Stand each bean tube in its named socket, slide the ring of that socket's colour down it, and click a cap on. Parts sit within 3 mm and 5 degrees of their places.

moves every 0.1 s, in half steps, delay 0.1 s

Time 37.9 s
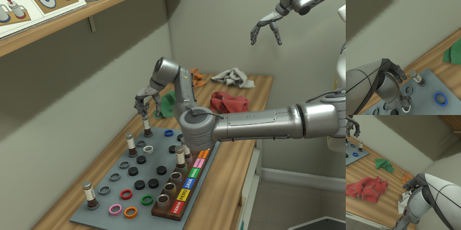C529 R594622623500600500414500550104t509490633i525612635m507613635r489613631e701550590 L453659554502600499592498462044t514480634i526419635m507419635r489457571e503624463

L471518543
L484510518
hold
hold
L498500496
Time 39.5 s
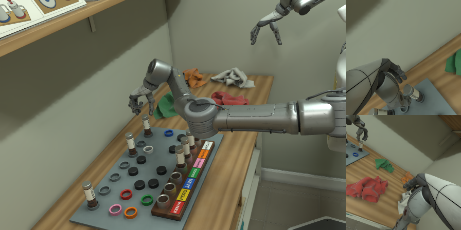C529 R594622623500600499414500550104t509490633i525612635m507613635r489613631e701550590 L447663562500600500593500462044t514480634i526419635m507419635r489457571e506625470

L500540497t502490500i500510500m500510500
L500526497t502490500i500507500m500505500
L501510498t501497500i500505500m500505500
Lt500501500i500501500m500501500
Lt501489496i499507498m500507497r500500498
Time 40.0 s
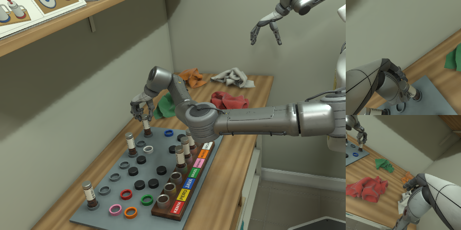C529 R594622623500600499414500550104t509490633i525612635m507613635r489613631e701550590 L447670563500600500593500462026t515471634i526429636m507429636r489457571e506629471

Lt502474491i498512496m499512495r500500497
Lt503468488i498515495m499515494r500500497
L502494497t503470489i498515495r500500497
L504480495t503470489i498516495r500500497
L504466488t502472489r500500497
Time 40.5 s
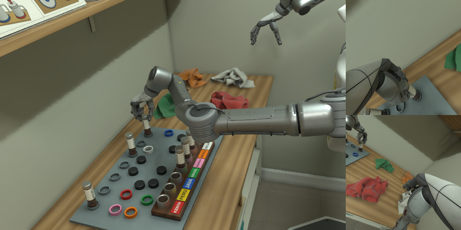C529 R594622623500600499414500550104t509490633i525612635m507613635r489613631e701550590 L447670563500600500593500462021t516468633i526430635m506431635r489457567e506628470

L510460463t502474491i498514496m500513495r500500497e485480462
L517462436t502476492i498513496m500512495r500499497
L523466410t501478493i498512496m500511496r500499497
L530472398t501480493m500510496r500499497
L533476390t501482494i498510497m500509496r500499498
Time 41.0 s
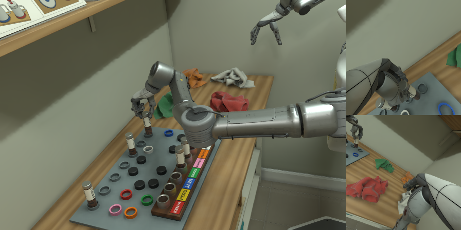C529 R594622623500600499414500550104t509490633i525612635m507613635r489613631e701550590 L451661548499600501593501462022t516468634i526430635m507430635r489456563e501626450

L535478390t501482495m499509497
L537478388t501482494r500498499e500490391
L535480390t501480494e507488391
L537482388t501480494e513486393
L538484389t501480494e519482395
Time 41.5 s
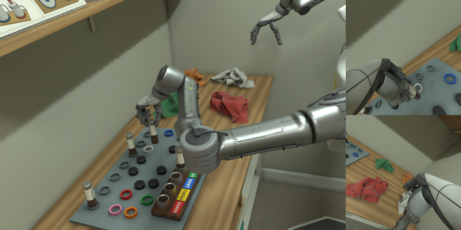C529 R594622623500600499414500550104t509490633i525612635m507613635r489613631e701550590 L460655520499600501592501462022t515469634i526430635m506431635r489453560e502624421

L540486391t501481494
L543486390t501481494
L544490391t500481494
L543494393t500481494
L541502399t500481494
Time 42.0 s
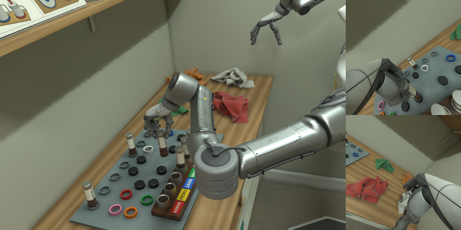C529 R594622623500600499414500550104t509490633i525612635m507613635r489613631e701550590 L470652492499600501592501462022t515469634i526430635m506431635r489453560e512618392

L537510411t500481494
L529518432t500481494
L520522455t500481494
L511516478t500481494
Lt500481494
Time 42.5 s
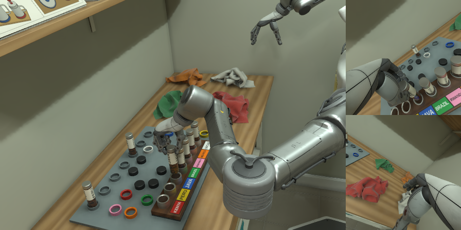C529 R594621623500600500414500550104t509490633i525612635m507613635r489613631e701550591 L477656474500600501592501462022t515469634i526430635m506431635r489453560e522613377

Lt500481494
Lt500481494
Lt500481494
Lt500481494
Lt499481494
L502498501t499481494
Lt499481494
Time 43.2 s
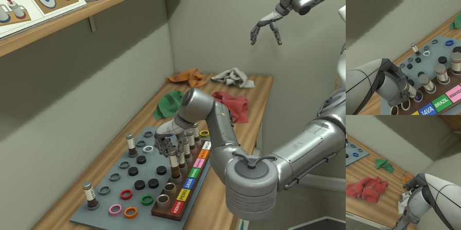C529 R594622623500600500414500550104t509490633i525612635m507613635r489613631e701550591 L478657474500600500593500462022t515469634i526430635m506431635r489453560e522613376

L503498500t499481494
Lt499481494
Lt499481494
L501502498t499481494
L500508500t499481494
L498514499t499481494
L501522498t499481494
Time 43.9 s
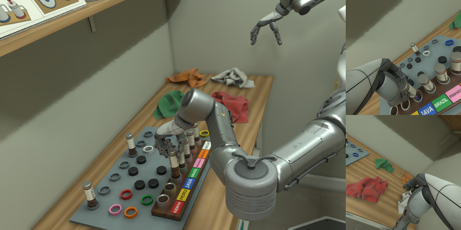C529 R594622623500600500414500550104t509490633i525612635m507613635r489613631e701550591 L477658474500600500593500462022t515469634i526430635m506431635r489453560e522614376

L504526498t499481494
L504528498t499481494
L502522497t498481494
Lt498481494
L503502500t498481494
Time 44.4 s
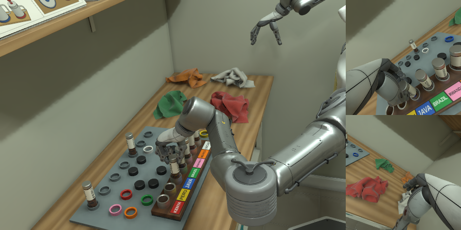C529 R594622623500600500414500550104t509490633i525612635m507613635r489613631e701550591 L477664473500600500593500462022t515469634i526430635m506431635r489453560e522617376

Lt498481494
Lt498481494
L503500500t499490498i499505499m500504499
L503502500t500499500i500501500m500501500
Lt500501500i500499500m500499500e497498500
L501502498
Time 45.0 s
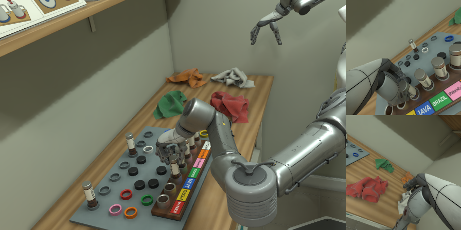C529 R594621623500600500414500550104t509490633i525612635m507613635r489613631e701550591 L478665474500600500593500462023t515470634i526430635m506430635r489453560e522617376

Li500499500m500499500
Lt500501500i500499500m500499500
L502486497t499504500i500495500m500494500
L504462495t499509500i500491500m500491500r500502505
L497444490m500492500r500503507
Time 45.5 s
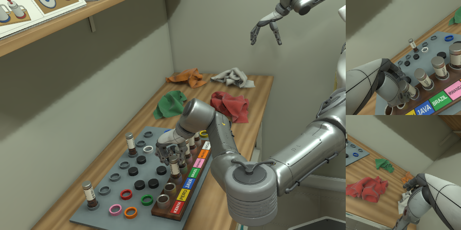C529 R594622623500600500414500550104t509490633i525612635m507613635r489613631e700550591 L478664473500600500593500462031t515473634i526426635m506426635r489453560e523615376

L482436477t499505500r500503507
L460444471r500501506
L437462471
L416480476
L401492480r500500501
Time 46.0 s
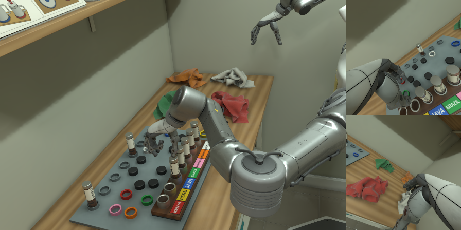C529 R594621623500600500414500550104t509490633i525612635m507613635r489613631e700550591 L469651468500600500592500462044t514480634i526419635m506420635r489457570e524609374

L394502482r500500501
L391510483
L390516485m501500500e467528543
L390520485e465526549
L390522485e462524556
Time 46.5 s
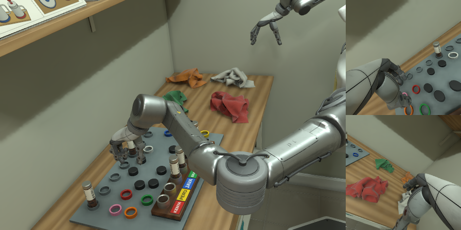C529 R594621623500600500414500550104t509490633i525612635m507613635r489613631e700550590 L438653463501600500592499462044t514480634i526419635m507419635r489456571e516615385

L393526484
L397526485
L407526485
L423524486
L444522489
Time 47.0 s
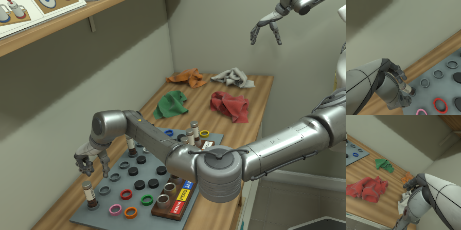C529 R594622623500600500414500550104t509490633i525612635m507613635r489613631e701550590 L413659460502600501592499462044t514480634i526419635m507419635r489456571e508620399

L465514494
hold
hold
hold
hold
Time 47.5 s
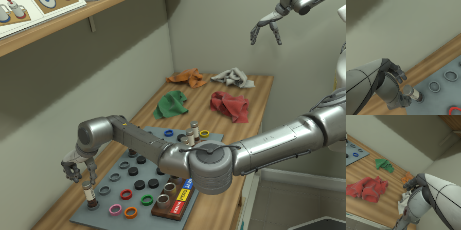C529 R594621623500600500414500550104t509490633i525612635m507613635r489613631e701550590 L405663458500600500592500462044t514480634i526419635m507420635r489456571e505622406

L501520498t501497500i500504500m500504500
L501538498t501493500i500507500m500507500
L501538498t502490500i500510500m500510500
L503526500t502489500i500505500m500505500
Lt500497500i500506500m500505500
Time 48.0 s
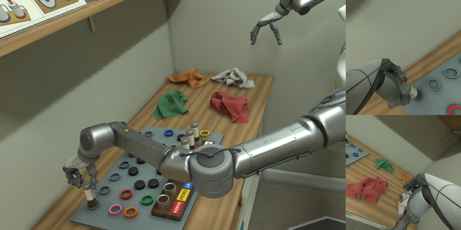C529 R594622623500600500414500550104t509490633i525612635m507613635r489613631e701550590 L404669458500600500593500462031t515474634i526426636m507426635r489456571e506625406

Lt500502500i500501500m500501500
L502498501t501489497i499508498m499507497r500500498
Lt502474491i498512496m499511495r500500497
Lt503468488i498515495m499514494r500500497
L504494498t503471489r500500497
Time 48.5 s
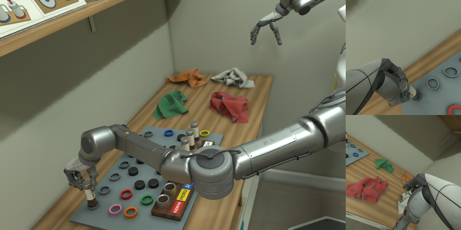C529 R594622623500600500414500550104t509490633i525612635m507613635r489613631e701550590 L404670458500600500593500462022t515469634i526430635m507431635r489456570e506626406

L507476497t502472490i497516495r500500497
L513456499t502474491i497515495r500500497
L538448503t502476492i497514496m500512496r500500497
L562450503t501477492i498513496m500510496r500499497
L583458501t501479493i498512496r500499497e528472434
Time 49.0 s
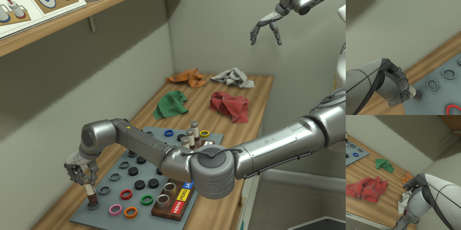C529 R593622623500600500414500550104t509490633i525612635m507613635r489613631e701550590 L408664458500600500593500462021t515468634i526430635m506431635r489456565e507623403

L598464502t501481494i499511497m500509497r500499497
L608470501t501482495r500499498
L611474504t500482495i498510497m500508497
L615478505t500483495r500498499
L615482505t500484495i498509497m499507497
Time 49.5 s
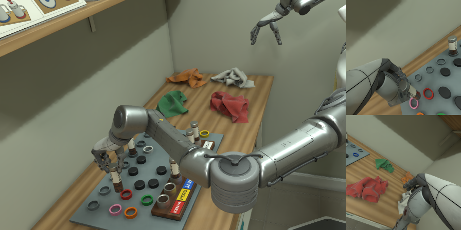C529 R594621623500600500414500550104t509490633i525612635m507613635r489613631e701550590 L433655459499600500593501462022t515469634i526431635m507431635r489455561e517616384

L614488503t500484495
L611494504t500484495
L604502504t500482495
L589510503t500480494i499510497m500508497
L569518503t500480494i498511497
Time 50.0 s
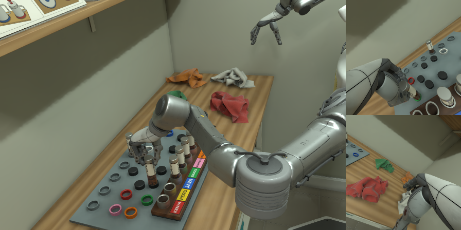C529 R594621623500600500414500550104t509490633i525612635m507613635r489613631e700550591 L464653460499600500593501462022t515469634i526431635m506431635r489453560e529606369

L549520501t500480494
L527514500t500480494
Lt500480494
Lt500481494
Lt500481494
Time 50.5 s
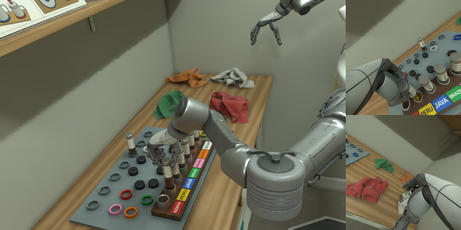C529 R594622623500600500414500550104t509490633i525612635m507613635r489613631e700550591 L472657460500600500593500462022t515469634i525431635m506431635r489453560e531605368

Lt500481494i499510497
L500504500t500481494
L499512502t499481494
L500520500t499481494
L501526498t499481494
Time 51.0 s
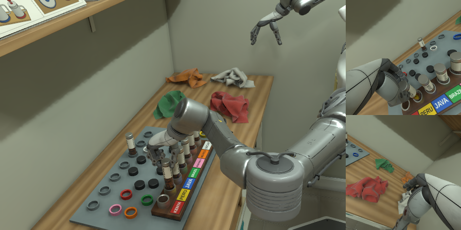C529 R594621623500600500414500550104t509490633i525612635m507613635r489613631e700550591 L472658461500600500593500462022t515469634i526431635m506431635r489453560e531607368

L502528497t499481494
L502526497t499482495e498504503
L502516497t499482495e499502502
Lt499482495
Lt499482495
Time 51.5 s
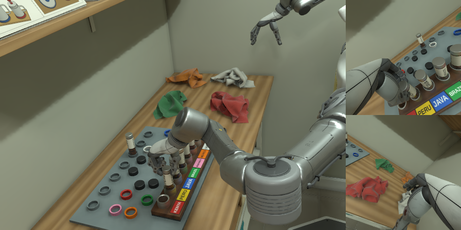C529 R594622623500600500414500550104t509490633i525612635m507613635r489613631e700550591 L472665460500600500593500462022t515469634i526431635m506431635r489453560e531608368

Lt499482495m500507498
L503498500t499486496i499507498m500505498
L503500500t500495499i500503499m500502499
L503502500t500501500i500499500m500500499
hold
Lt500501500m500499500
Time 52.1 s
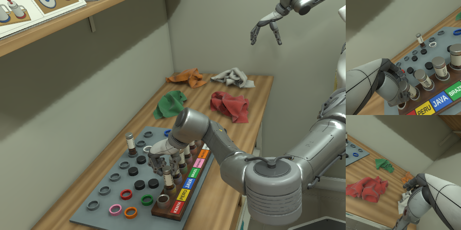C529 R594621623500600500414500550104t509490633i525612635m507613635r489613631e700550591 L472665460500600500593500462025t515471634i526430635m507430635r489453560e531608368

Li500499500m500499500
L503496500t500502500i500497500m500497501
L504476501t499506500i500492500m500492501r500501503
L506452505t499509500i499491500m500490500r500503506
L507436525t499506500r500503507
L503434547r500502507
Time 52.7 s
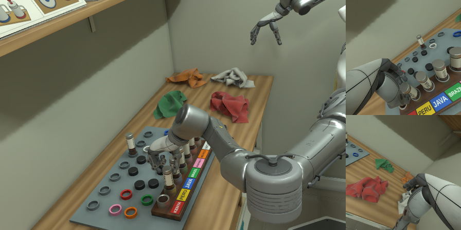C529 R594621623500600500414500550104t509490633i525612635m507613635r489613631e700550591 L473659461500600500593500462041t514478634i526421636m507421635r489455565e530606369

L486450571i500499500
L467470587r500500503
L454488595
L448498596r500500501
L444508595e441538605
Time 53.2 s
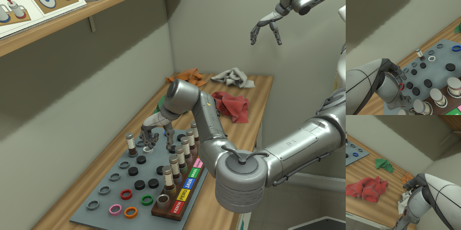C529 R593622623500600500414500550104t509490633i525612635m507613635r489613631e700550591 L466650479501600500593499462044t514480634i525419636m507419635r489456571e516614385

L440512593e450528602
L437518590
L437522590
L435524589
L436530585
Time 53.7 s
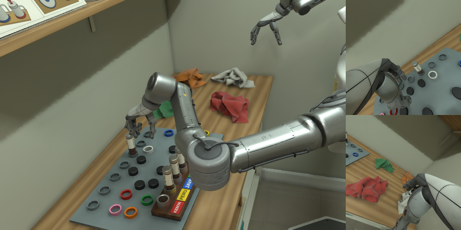C529 R594622623500600500414500550104t509490633i525612635m507613635r489613631e701551590 L450654505501600500592499462044t514480634i525419636m507419635r489457571e503622412

L438530581
L443528575
L456524557e497508579
L467518538e500502554
L484508515
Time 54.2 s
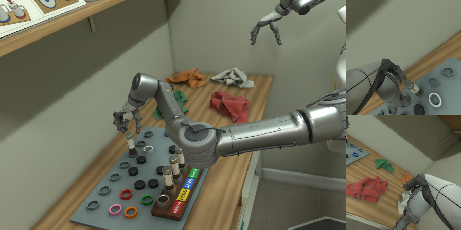C529 R594622623500600500414500550104t509490633i525612635m507613635r489613631e701550590 L436661526502600499592498462044t514480634i525419636m507419635r489457571e500626438

L494504501
hold
hold
hold
hold
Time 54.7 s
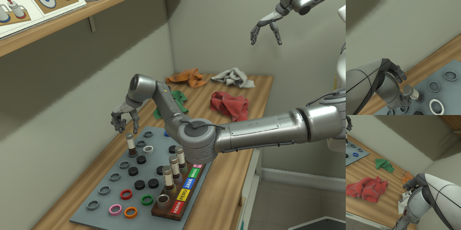C529 R594622623500600500414500550104t509490633i525612635m507613635r489613631e701550590 L433662528500600500592500462044t514480634i525419636m507419635r489457571e500626441

hold
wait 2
L498520496t501497500i500504500m500503500
L496540495t501493500i500507500m500506500
L498540496t502490500i500510500m500509500
L501526498t502490500i500506500m500510500
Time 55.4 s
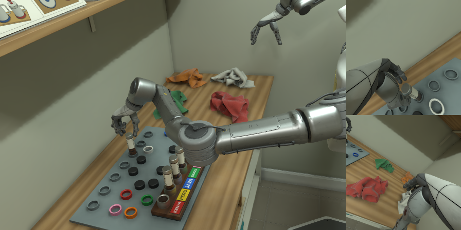C529 R594622623500600499414500550104t509490633i525612635m507613635r489613631e701550590 L433667528500600500593500462038t514477634i525423636m507422635r489457571e501628441

L504512498t500497500i500506500m500504500
Lt500502500i500501500m500504500
L501498498t501489497i499507498m500504498r500500499
Lt503474492i498512496m500510496r500500497
Lt504467487i498515494m499512494
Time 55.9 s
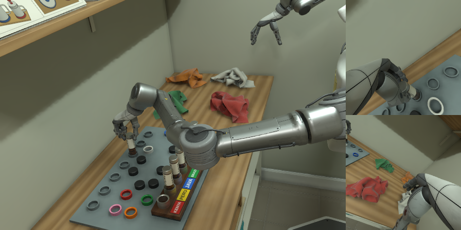C529 R594622623500600499414500550104t509490633i525612635m507613635r489613631e701550590 L433670528500600500593500462025t515471634i525430636m507431635r489457571e501631441

L502494497t503470489i498515495r500500497
L504474491t503472490i498516495m500513495r500500497
L507452483t502473490r500500497
L519444457t502474491m500512496r500500497
L530448431t502476492i498514496m499511496r500499497
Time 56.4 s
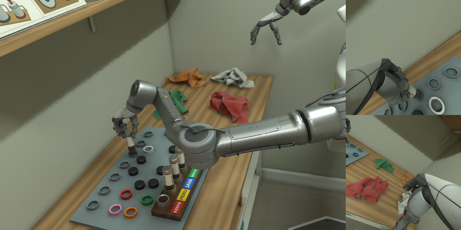C529 R594622623500600499414500550104t509490633i525612635m507613635r489613631e701550590 L433664525500600500593500462021t516468634i526430635m507431635r489456565e500627436

L538460407t502478493i498513496m499510496r500499497e505480408
L542472397t501480494i498512497m500509497r500499497e514480396
L545480394t501482495i498511497m500508497r500499498
L546484392t501483495i498510497m500507497
L548486394t501484495r500498499
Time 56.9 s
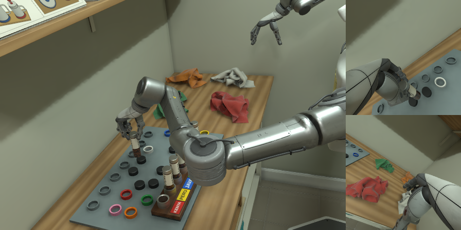C529 R594622623500600499414500550104t509490633i525612635m507613635r489613631e701550590 L443656504499600501593501462022t515469634i526430636m507431635r489455561e503624413

L546488392t501485496i498509498m500506498
L546490392t501485496
L547490391t501483495i498510497
L549492392t501483495e567450401
Re496502505 L548494394t501484495i498509497e574438408
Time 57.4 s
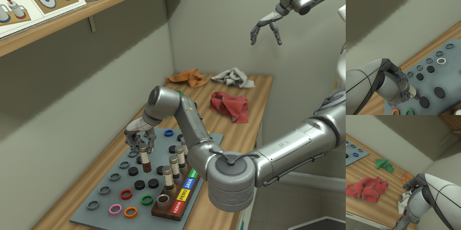C529 R594622623500600499414500550104t509490633i525612635m507613635r489613631e701550590 L454653476499600501593501462022t515469634i526430636m507431635r489453560e516617385

L548502394t501484495e584430415
L545508397t501484495e587428427
L536514420t501484495i499510497m499507497e570438452
L522518449t501483495e543460475
L510514475t501482495e519482491
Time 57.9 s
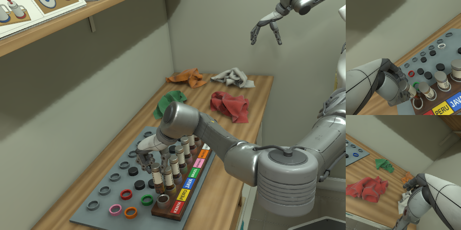C529 R594621622500600500414500550104t509490633i525612635m507613635r489613631e700550591 L465655450499600500592501462022t515469634i526430636m507431635r489453560e537599364

Lt501482495i498511497m500507497
Lt501482495
Lt501482495
Lt501482495
Lt501482495
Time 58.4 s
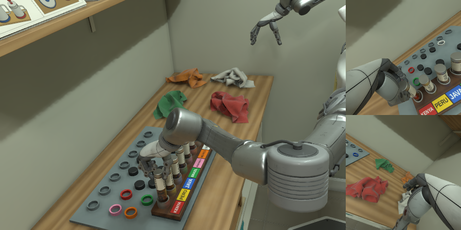C529 R594621623500600500414500550104t509490633i525612635m507613635r489613631e700550591 L466657447500600500593500462022t515469634i526430636m506431635r489453560e540596363

L504498501t501482495i498510497
Lt501482495
Lt501482495
Lt501482495
Lt501482495
Lt501482495
L502500501t501482495
L500506503t501482495
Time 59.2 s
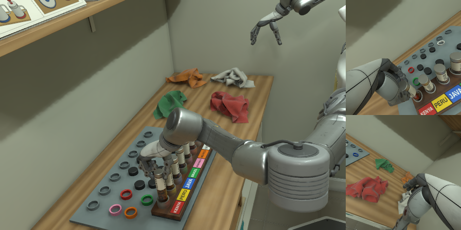C529 R594621623500600500414500550104t509490633i525612635m507613635r489613631e700550591 L467657447500600500593500462022t515469634i525430636m506431635r489453560e540596363

L502514501t501483495
L501522498t501483495
L501528498t501483495
L501528498t501483495
L502522497t501482495
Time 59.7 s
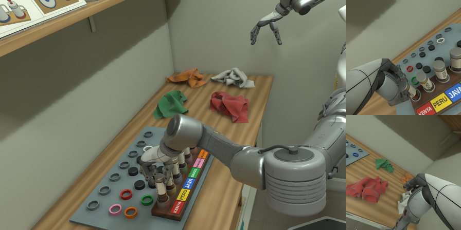C529 R594621623500600500414500550104t509490633i525612635m507613635r489613631e700550591 L466662447500600500592500462022t515469634i525430636m506431635r489453560e539598363

Lt501482495
Lt500482495
Lt500483495
Lt500483495m500506498
L501500498t500491498i499505499m500503499
L501502498t500499500i500500501m500501500
L503502500t500501500i500499500m500499500
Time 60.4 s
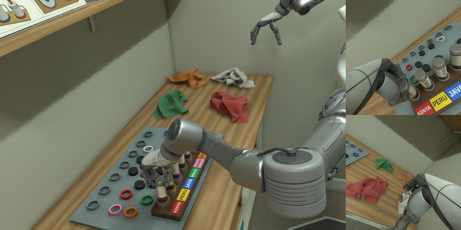C529 R594621623500600500414500550104t509490633i525612635m507613635r489613631e700550591 L466665447500600500593500462023t515469634i525430636m506431635r489453560e539600363

hold
Lt500500499i500499499m500499499
Lt500501500i500499500m500499500
L503488500t499504500i500495500m500495500
L504468498t499509500i500491500m500491501r500502505
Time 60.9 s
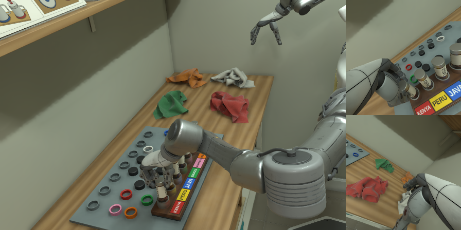C529 R594622623500600500414500550104t509490633i525612635m507613635r489613631e700550591 L466665447500600500593500462027t515471634i526428636m506429635r489453560e539600363

L506456512t498510500i500489499m500489500
L506454539t498510500i500490500m500489500r500501506
L501466567i500494500r500501506
L490478589r500501505
L482492600r500501504
